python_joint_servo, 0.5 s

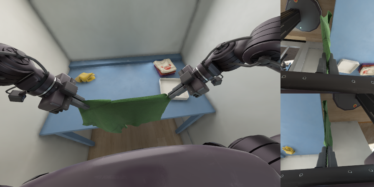R joints 146 85 -120 137 -71 40 -114, 334 -181 365, 3 57 -82, -100 1 -3, 2. L joints 149 68 -117 137 -72 39 77, 334 167 374, 3 -34 -94, 100 1 3, 4. Torso joints 787. Base. Camera 126 -12 689, 59 -9 -80, -16 -99 0
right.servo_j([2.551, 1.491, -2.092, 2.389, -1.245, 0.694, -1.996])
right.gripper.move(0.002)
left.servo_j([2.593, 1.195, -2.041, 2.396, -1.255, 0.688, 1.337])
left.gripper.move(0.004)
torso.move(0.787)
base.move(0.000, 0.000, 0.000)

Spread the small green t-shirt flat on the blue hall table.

right.servo_j([2.367, 1.531, -2.228, 2.397, -1.121, 0.459, -2.134])
right.gripper.move(0.003)
left.servo_j([2.426, 1.220, -2.186, 2.435, -1.135, 0.421, 1.274])
torso.move(0.788)
